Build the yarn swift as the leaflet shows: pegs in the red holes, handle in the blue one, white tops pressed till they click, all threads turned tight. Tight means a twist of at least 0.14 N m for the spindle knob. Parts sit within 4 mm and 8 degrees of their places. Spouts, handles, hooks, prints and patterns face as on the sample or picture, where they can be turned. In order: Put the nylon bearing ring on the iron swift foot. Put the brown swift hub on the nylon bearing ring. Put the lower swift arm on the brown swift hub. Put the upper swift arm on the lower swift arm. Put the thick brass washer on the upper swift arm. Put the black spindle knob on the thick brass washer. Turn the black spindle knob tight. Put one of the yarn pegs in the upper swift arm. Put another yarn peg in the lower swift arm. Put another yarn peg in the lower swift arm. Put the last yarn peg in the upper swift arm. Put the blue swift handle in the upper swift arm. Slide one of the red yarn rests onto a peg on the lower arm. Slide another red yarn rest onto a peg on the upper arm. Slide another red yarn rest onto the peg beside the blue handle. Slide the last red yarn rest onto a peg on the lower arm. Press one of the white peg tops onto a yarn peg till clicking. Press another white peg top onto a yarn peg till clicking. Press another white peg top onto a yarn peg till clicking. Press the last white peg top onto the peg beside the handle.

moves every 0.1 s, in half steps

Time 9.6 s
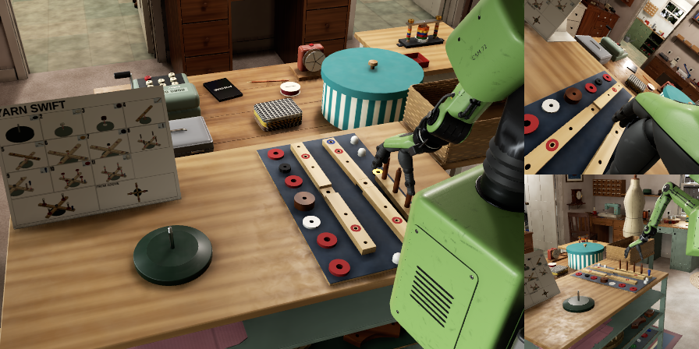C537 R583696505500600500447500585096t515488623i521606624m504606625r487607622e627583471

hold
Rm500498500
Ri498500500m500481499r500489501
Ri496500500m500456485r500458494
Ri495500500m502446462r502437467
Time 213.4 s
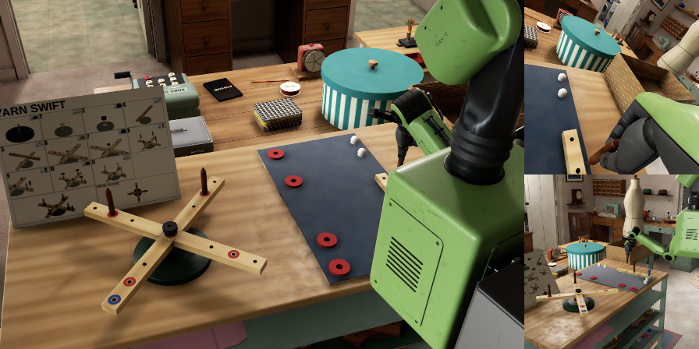C537 R595701536500600501544499590002t515534624i516557626m506545563r490542556e624684460

R500460500e500458500
R500460498e500458500
R500464498e500460498
R500480498e501472496
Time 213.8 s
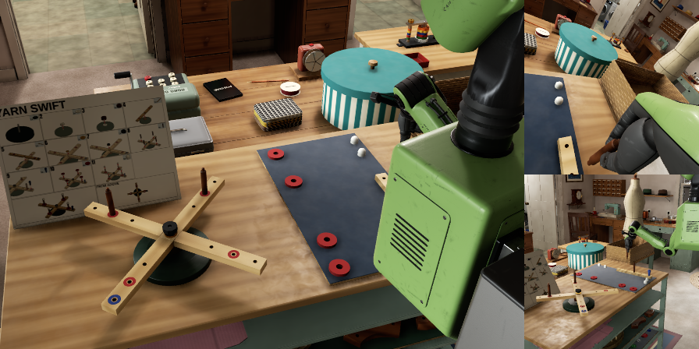C537 R595692536500600500544500590002t515534624i516557626m506545562r490542556e625675460

hold
hold
hold
hold
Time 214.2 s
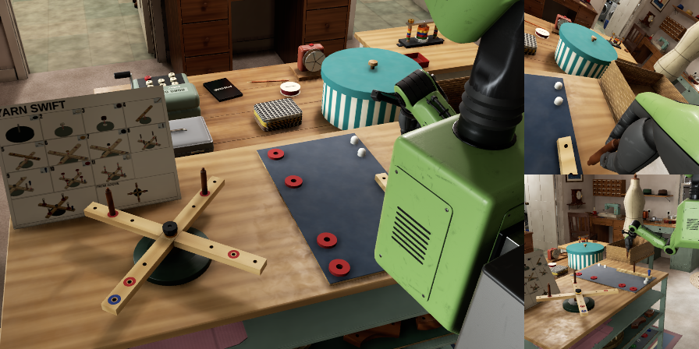C537 R595691536500600500544500590002t515534624i516557626m506545562r490542556e625673459

hold
B500500503
B500500512
B500500526
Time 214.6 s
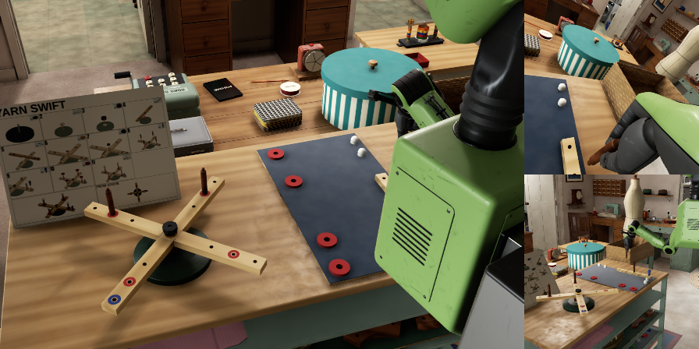C537 R592691537500600500542500591002t515534624i516557626m506545562r490542556e624673460

R496500501 B500500540
B500500552
Rt503516495i502487495r500501499 B500500561
R498498500 B500500568
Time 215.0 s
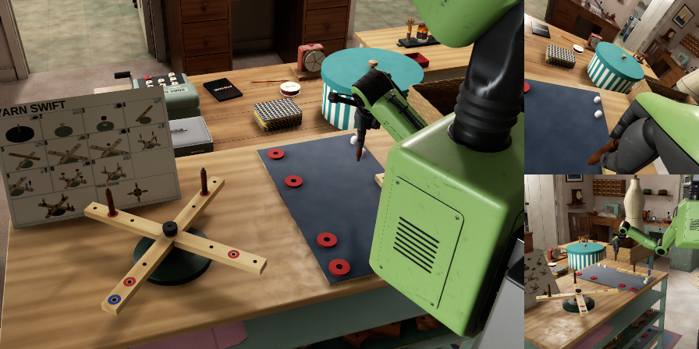C537 R564691537500600500526500597002t515535624i516558626m506545562r490543556e610673466

B500500573
B500500575
B500500574
B500500570
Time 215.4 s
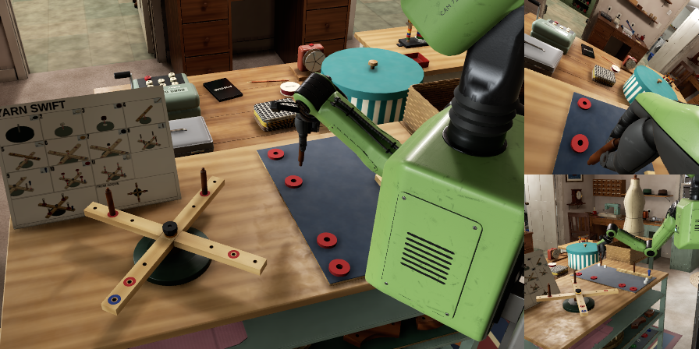C537 R527691530500600500504500600002t516535624i516558626m506545562r490543555e588673470

B500500564
R500500498500500500500 B500500555
B500500545
R502500500 B500500533
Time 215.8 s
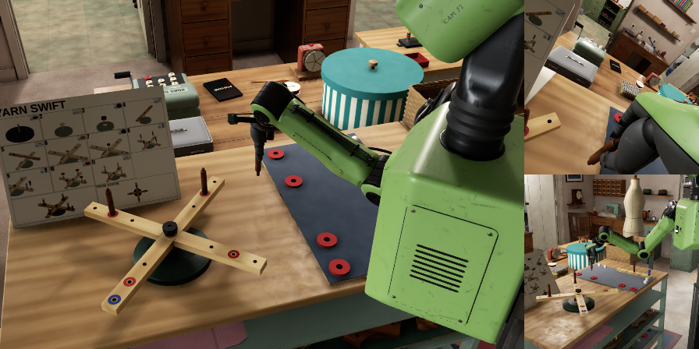C537 R503691519500600500488500599002t516535624i516558626m506545562r490543555e571673471

B500500520
hold
R502500500
hold
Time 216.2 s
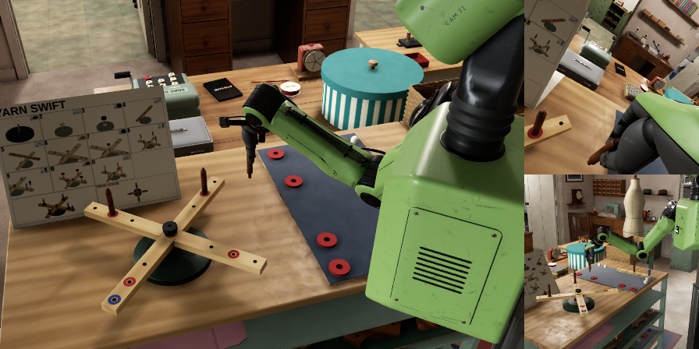C537 R500691518500600500486500599002t516535624i516558626m506545562r490543555e568673471

hold
hold
R493504479500490498500
R488508456499478496500
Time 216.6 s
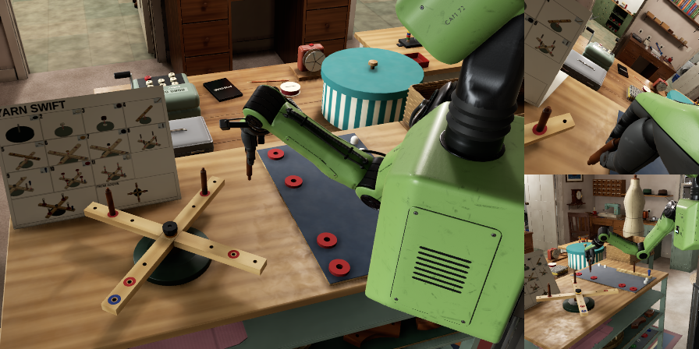C537 R500692515501600500480500598002t516535624i516558626m506545562r490543555e568674470

R487510439499470496500
R486510433501466496500
R486510429501464496500
R486512427499466496500
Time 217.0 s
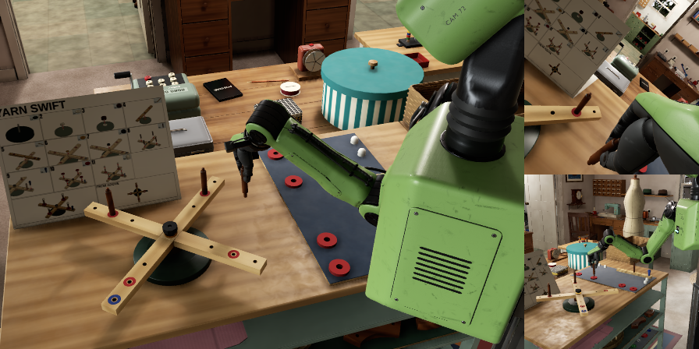C537 R497694501504600501456501590002t516535624i516558626m506545562r490543555e569679462

R486512427498466498500
R487512425500464500500
R487512421500464502500
R490514418498466502500
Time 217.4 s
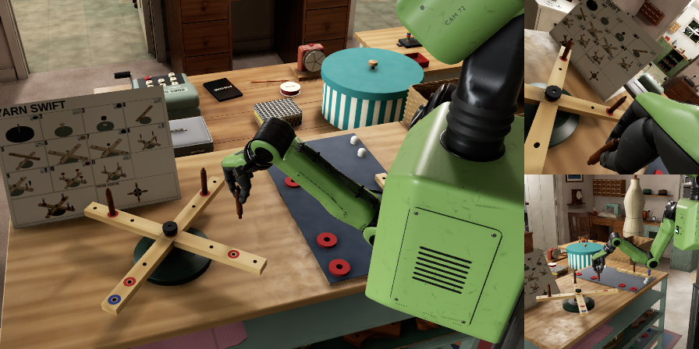C537 R495697484504600502434501575002t516535624i516558626m506545562r490543555e570685451

R490514416498466502500
R490514416499466504500
R491512422499470506500
R491510436497476504500
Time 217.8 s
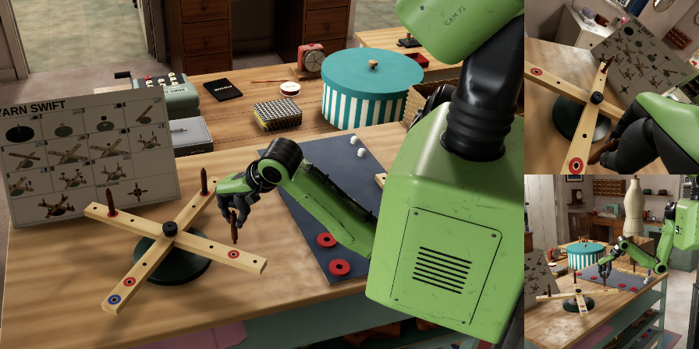C537 R493700467500600502418499557002t516535624i516558626m506545562r490543555e572690437

R493506463498486502500
hold
hold
R500500500
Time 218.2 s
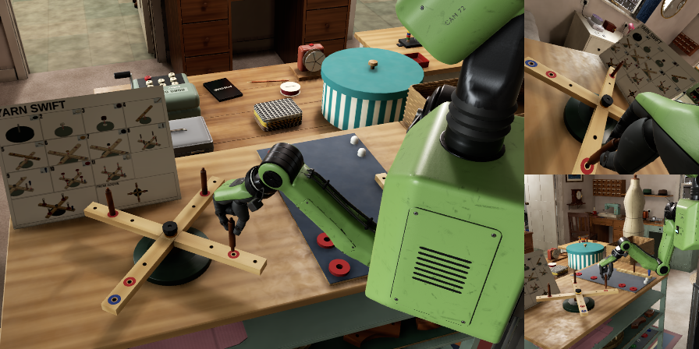C537 R492700464500600501416499554002t516535624i516558626m506545562r490543555e572691432

hold
hold
R500506500t501515495i502486495
R500512502
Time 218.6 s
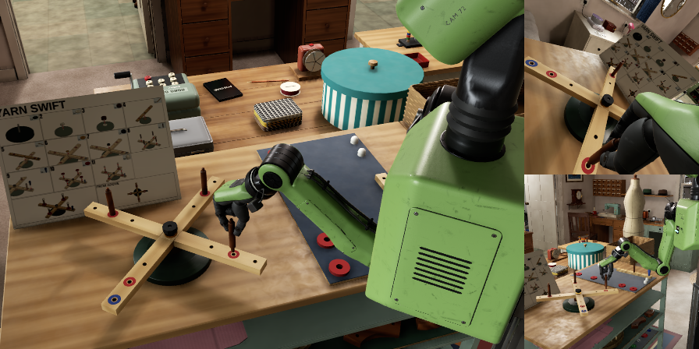C537 R492701464500600501416500554002t515535624i516558626m506545562r490543555e572691432

R501514504500500502500
R502512502502500502500
R502514500502500502500
R502516498502500502500
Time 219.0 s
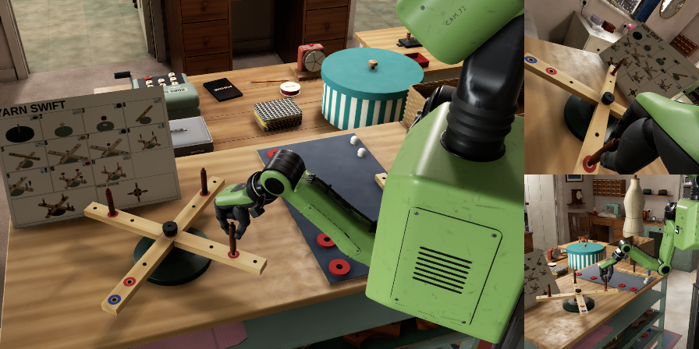C537 R492704465499600502416498554002t515535624i516558626m506545562r490543555e575691432

R504518499503500505500
R507516497503498508500
R505512497
hold
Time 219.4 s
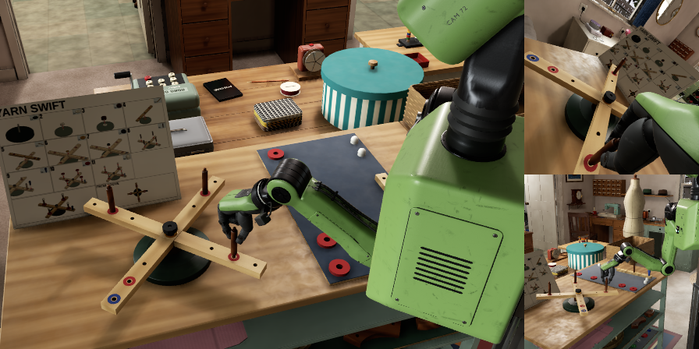C537 R493706464494600504416493553002t515535624i516558626m506545562r490543555e579691430

R500504500500500500500
hold
R500504502t503517494i503484494
R500510500t503518493i503482493
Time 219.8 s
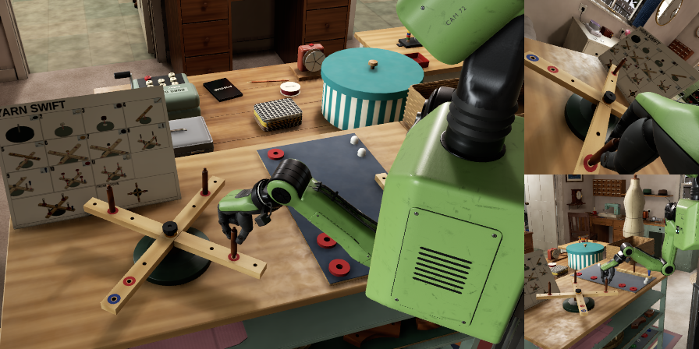C537 R493707464494600504416493553001t515535624i516558626m506545562r490543555e580691430

R500518500
R500522500
R500524500500498500500
hold
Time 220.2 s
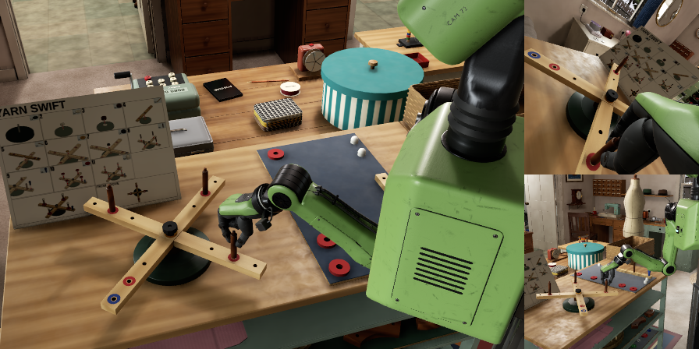C537 R493709464493600504415492553001t515535624i516558626m506545562r490543555e581692429

R502512500498500498500
R500504502
R498496502497500493500
R493490503497500492500
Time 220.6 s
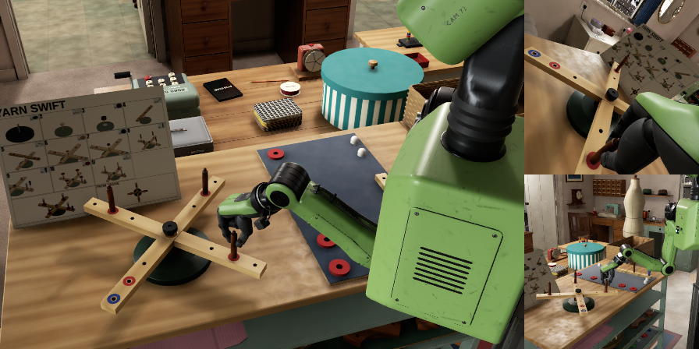C537 R493709464496600503415495553001t515535624i516558626m506545562r490543555e580692429

R493488503497502492500
R496492501497502495500
hold
hold
hold
